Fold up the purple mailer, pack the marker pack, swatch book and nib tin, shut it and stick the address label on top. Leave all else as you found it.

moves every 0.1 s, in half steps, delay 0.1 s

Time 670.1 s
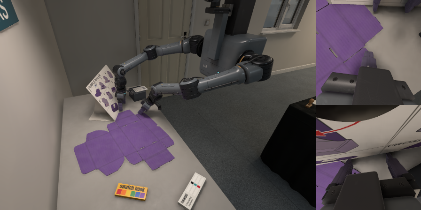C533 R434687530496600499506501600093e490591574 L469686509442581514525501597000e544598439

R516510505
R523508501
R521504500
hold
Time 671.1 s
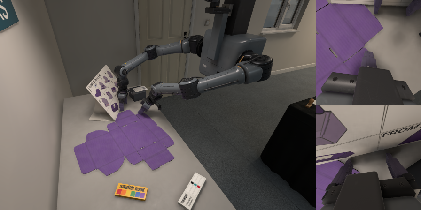C533 R436687531493600502511499599093e491592577 L469686509443581514525501597000e544598439

R516508501
R512506501
hold
hold
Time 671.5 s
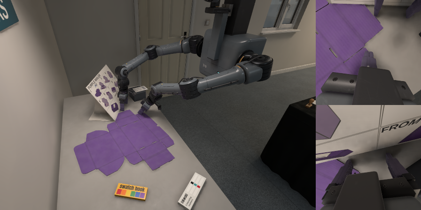C533 R437688531493600502511499599093e491592578 L469686509443581514525501597000e544598439

hold
R501506506499496498500
R492508511497492499500
R495508507
R503510501
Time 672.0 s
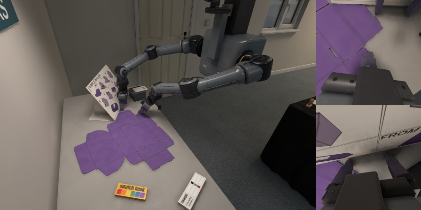C533 R435688532493600501508500600093e491592577 L469686509443581514525501597000e544598439

R503510496
R499506498
R496506497500502500500
R493506499500506500500
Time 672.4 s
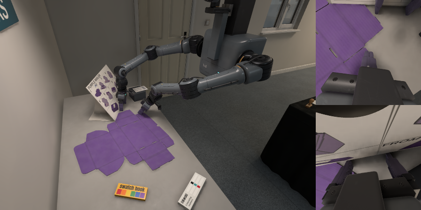C533 R434689532494600500507500600093e491593576 L469686509443581514525501597000e544598439

R488506499
R486506499500508504500
hold
R485506501500508504500
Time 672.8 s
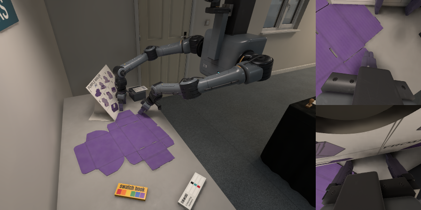C533 R434689532496600500508500600093e490593574 L469686509442581514525501597000e544598439

hold
hold
hold
hold
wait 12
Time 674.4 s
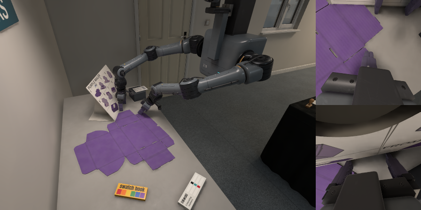C533 R434689532497600500508500600093e490593573 L469686509442581514525501597000e544598439

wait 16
R485506501
hold
R482506500
hold
R480506501
R480506501502506508500
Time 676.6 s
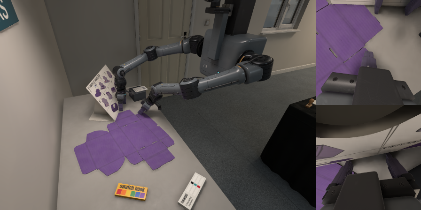C533 R434689532497600500507500600092e490593573 L469686509442580514525501597000e544598439

hold
R480506501
R480506501501510506500
hold
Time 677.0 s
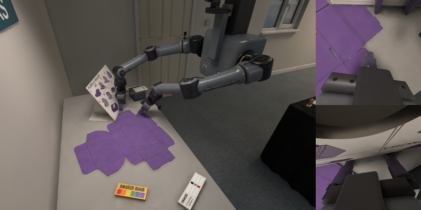C533 R434689532497600500506500600092e490593572 L469686509442580514525501597000e544598439

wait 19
R480506501
hold
hold
hold
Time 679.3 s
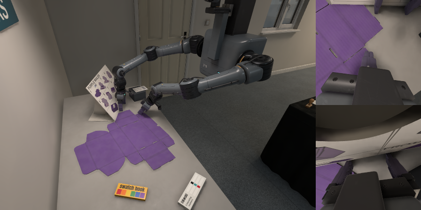C533 R434689532498600500506500600093e490593572 L469686509442580514525501597000e544598439

hold
hold
hold
R479506502
hold
hold
hold
R480506504502510508500
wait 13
R479504502
hold
hold
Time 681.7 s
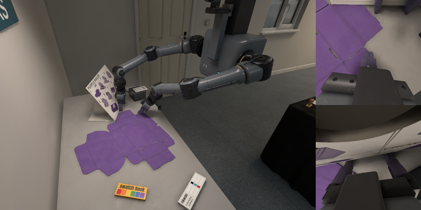C533 R433689532498600500505500600093e490593572 L469686509442580514525501597000e544598439

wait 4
R480504504502510508500
R477506503
hold
R475506504
R475506504500510509500
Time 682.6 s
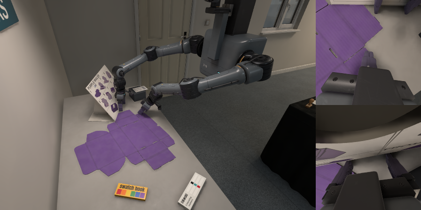C533 R433689532498600500504500600093e490593571 L469686509442580514524501597000e544598439

hold
R475506504
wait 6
R473506505
hold
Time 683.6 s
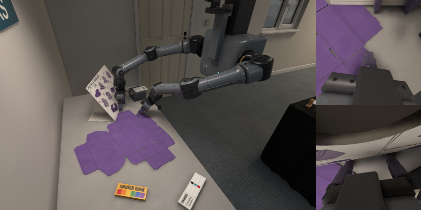C533 R433689532498600500503500600093e490593571 L469686509442580514524501597000e544598439

hold
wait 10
R473504505501510511500
hold
hold
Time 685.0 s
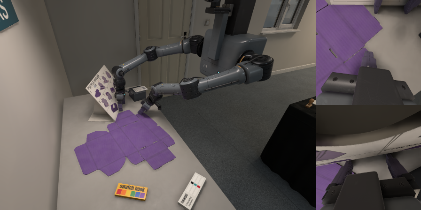C533 R433689532498600500503500600093e490593571 L469686509442580514524501597000e544598439

hold
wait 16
R473504505
hold
hold
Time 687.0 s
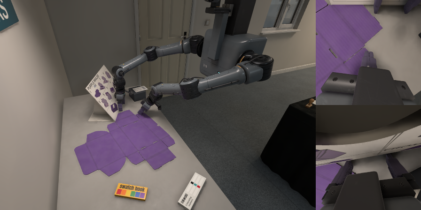C533 R432689532498600500502500600093e490593570 L469686509442580514524501597000e544598439

hold
hold
hold
hold
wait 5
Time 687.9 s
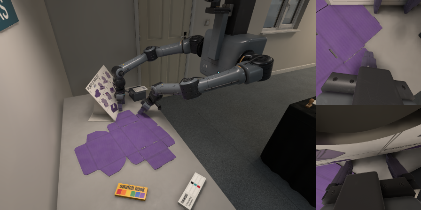C533 R432689531498600500502500600093e490593570 L469686509442580514524501597000e544598439

R474504507502512508500
hold
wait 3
R473504505
hold
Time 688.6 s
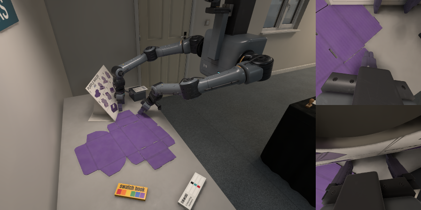C533 R432689532498600500501500600093e489592570 L469686509442580514524501597000e544598439

R472504506501512511500
hold
R470506507
hold
hold
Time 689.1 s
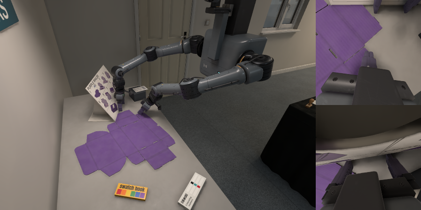C533 R432689531498600500500500600093e489592569 L469686509442580514524501597000e544598439

hold
hold
hold
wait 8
R470504507
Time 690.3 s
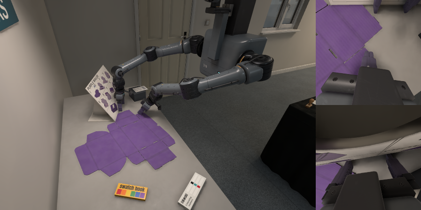C533 R432689531498600500500500600093e489592569 L469686509442580514524501597000e544598439

hold
hold
hold
hold
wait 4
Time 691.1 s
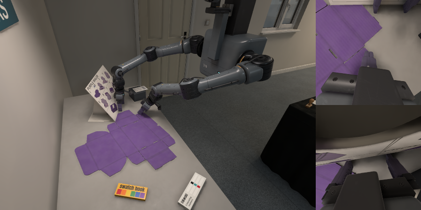C533 R432689531499600500500500600094e489592569 L469686509441580514524501597000e544598440

hold
hold
hold
R471504509501514511500
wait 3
R471504509501514511500
hold
hold
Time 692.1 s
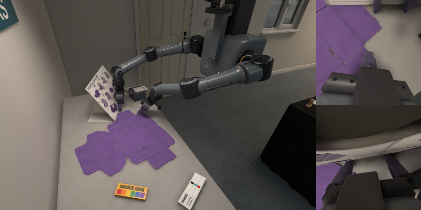C533 R431689531499600500499500600093e489592568 L469686509441580514524501597000e544598440

hold
hold
hold
hold
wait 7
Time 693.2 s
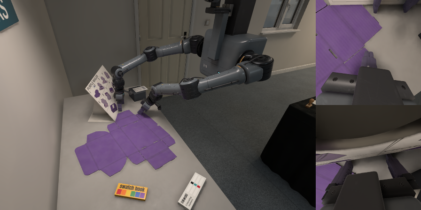C533 R431689531499600500499500600093e489592568 L469686509441580514524501597000e544598440

R471504509501514511500
hold
hold
hold
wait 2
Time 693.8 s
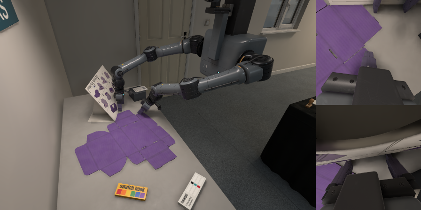C533 R431689531499600500499500600093e489592568 L469686509441580514524501597000e544598440

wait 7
R471504509
R470504511
R468504512501514511500
hold
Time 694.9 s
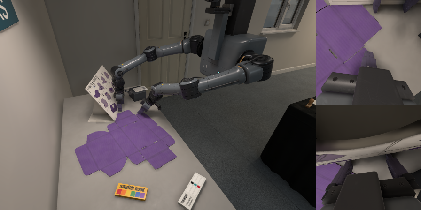C533 R431689531499600499499501600094e489592568 L469686509441580514524501597000e544598440

R466504513
hold
R501500502500500500500 L500500500500500500500
hold
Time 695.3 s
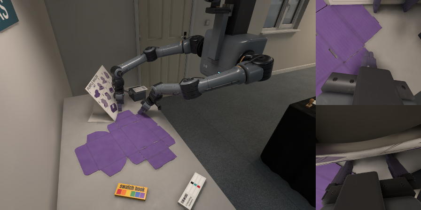C533 R431689531500600499498501600093e489592567 L469686509441580514525501597000e544598440

L498502501
hold
hold
R502500499 L503496501
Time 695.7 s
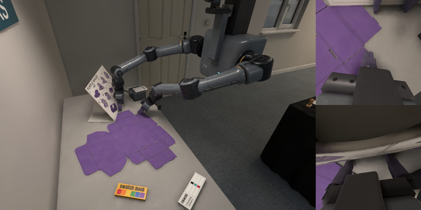C533 R431689532500600499498501600093e489592568 L468686509441579514525501597000e544598439

R504498500 L502490499
R505498504 L499488498
R506500506 L498488501
hold
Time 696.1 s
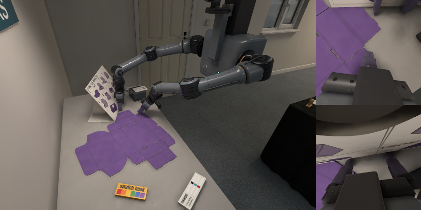C533 R432688532499600499499501600093e489592569 L469684509441580514525501597000e544597439

hold
L501502497
hold
hold
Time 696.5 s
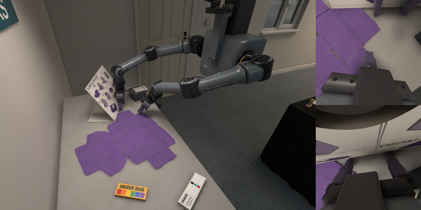C533 R432688532499600499499501600093e489592570 L469683509441580514525501597000e543597438

hold
R498500501
R496498500
R493498499
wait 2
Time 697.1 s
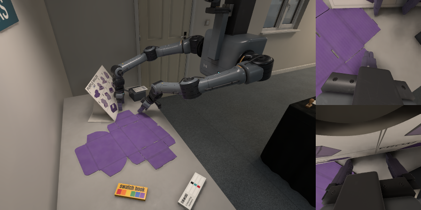C533 R432688532499600499499501600093e489592569 L469683509441580514525501597000e543597438

hold
R502506490501502506500 L501508511499502494500
R501508481502502512500 L505514518498502488500
R502506487 L506518515499502489500
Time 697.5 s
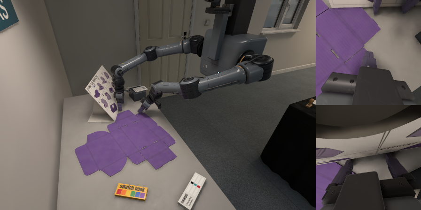C533 R431688531498600500499500600093e489592570 L469684510443581514525501597000e543597440

L503522505
L500522500
L500524500
L500526500499500498500
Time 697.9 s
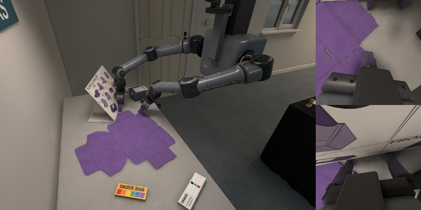C533 R432689529494600500499500600093e490593571 L469686512447583514526500597000e544598443

hold
R496502502
R492502502
R488502502501502502500
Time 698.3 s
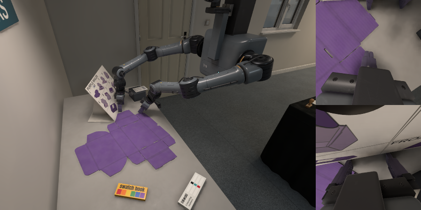C533 R431689529494600500499500600093e490593570 L469686512447584514526500597000e544598444

R484500504
R483500507499504503500
R481500508499506503500
hold
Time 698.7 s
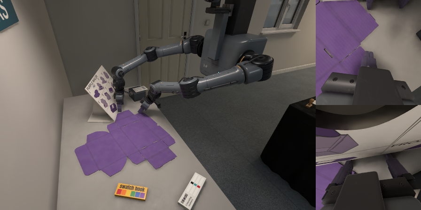C533 R431689529495600500499500600093e489593569 L469686512446583514526500597000e544598444

R483500507501506506500
hold
hold
hold
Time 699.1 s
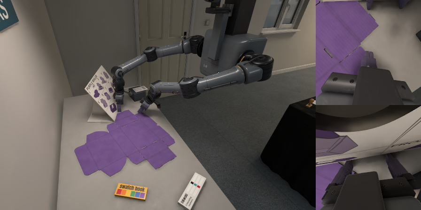C533 R430689529496600500499500600093e489593568 L469686512446583514526500597000e544599444

R483502507
hold
hold
R481502508
hold
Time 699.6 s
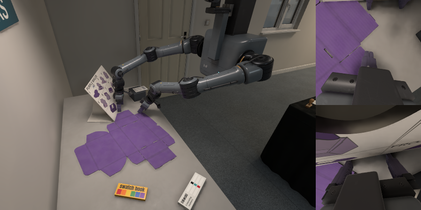C533 R430689529496600500499500600093e489593568 L468686512446583514526500597000e544599444

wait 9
R481502508
hold
hold
hold
hold
hold
R482502505501506506500
hold
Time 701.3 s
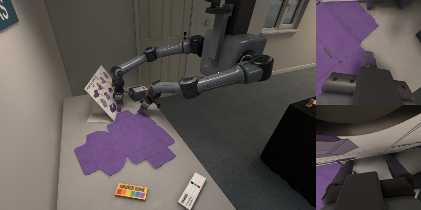C533 R430689529496600500498500600093e489593567 L468686512445583514526500597000e544599444

hold
R483502507
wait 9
R482502505
hold
hold
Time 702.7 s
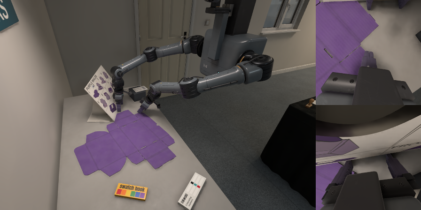C533 R429689530496600500497500600093e489593567 L468686512445582514526500597000e544599444

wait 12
R482500505
hold
hold
hold
hold
hold
hold
hold
hold
hold
hold
hold
R482500505
R480500506
R480500506501506506500
R480502506
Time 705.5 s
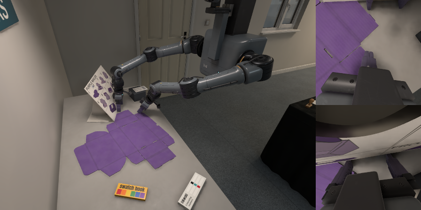C533 R429689530496600500497500600093e489593566 L468686512445582514525500597000e544599444

R480502506
R479502507
hold
hold
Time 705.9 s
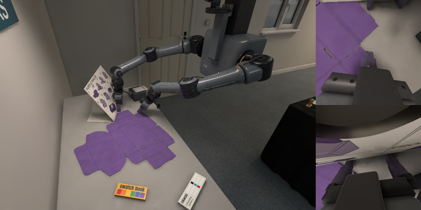C533 R429689530496600500497500600094e489593566 L468686513445582514525500597000e544599444

hold
hold
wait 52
R481502508501506506500
hold
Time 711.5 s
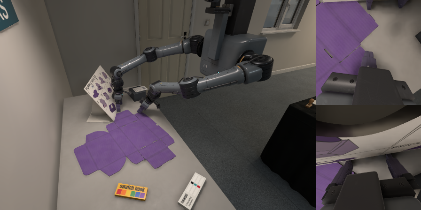C533 R428689530496600499496500600094e489593566 L467686513445582515525500597000e544599444

R480502509
hold
hold
R480502509
hold
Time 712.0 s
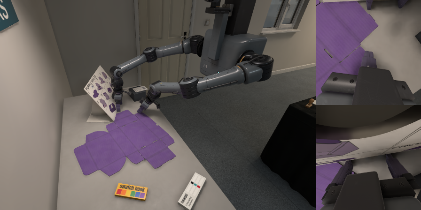C533 R428689530497600499496500600094e489593565 L467686513445582515525500597000e544599444

hold
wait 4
R480502509
hold
hold
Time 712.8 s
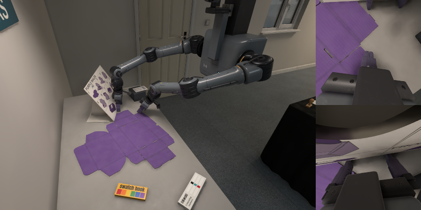C533 R428689530497600499496500600094e489593565 L467686513445582515525500597000e544599444

hold
hold
hold
hold
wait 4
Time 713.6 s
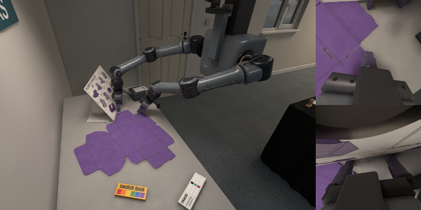C533 R428689530497600499496500600094e489593565 L467686513445582515525500597000e544599444

hold
hold
hold
hold
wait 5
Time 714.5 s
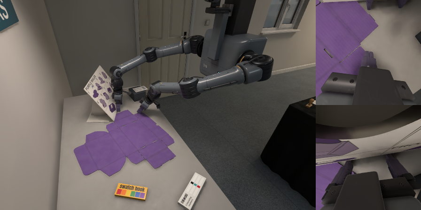C533 R428689530497600499495500600094e489593565 L467686513445582515525500597000e544599444

hold
hold
hold
hold
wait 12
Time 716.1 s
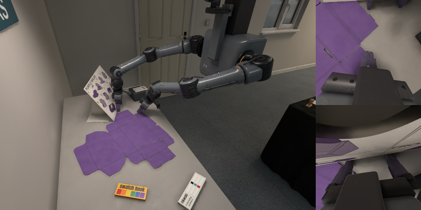C533 R428689530496600499495500600094e489593565 L467686513445582515525500597000e544599444

hold
hold
R481502508501506506500
hold
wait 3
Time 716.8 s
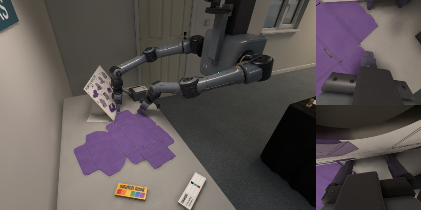C533 R428689530497600499495500600094e489593565 L467686513445582515525500597000e544599444

hold
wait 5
R481502508
R480502509
hold
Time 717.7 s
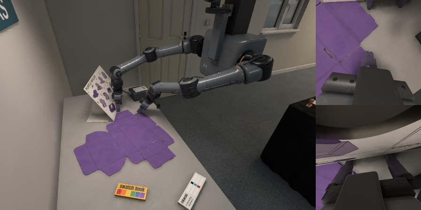C533 R428689530497600499495501600094e489593565 L467686513445582515525500597000e544599444

R477502508
hold
hold
R478502509502506508500
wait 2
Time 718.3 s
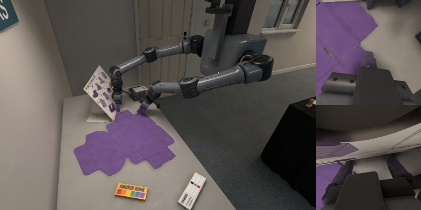C533 R428689530497600499495500600094e489593564 L467686513444582515525500597000e544599444

hold
hold
hold
hold
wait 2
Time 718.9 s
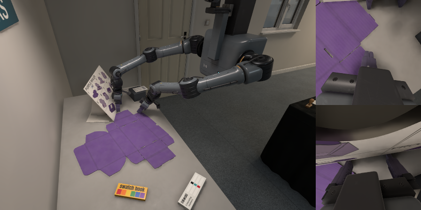C533 R427689530497600499495500600094e489593564 L467686513444582515525500597000e544599444

hold
hold
hold
hold
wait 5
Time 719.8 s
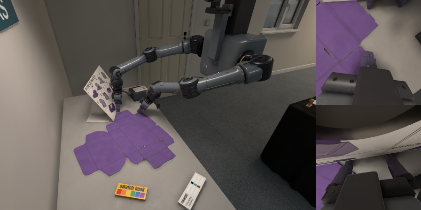C533 R427689530497600499495500600094e489593564 L467686513444582515525500597000e544599444

hold
hold
hold
hold
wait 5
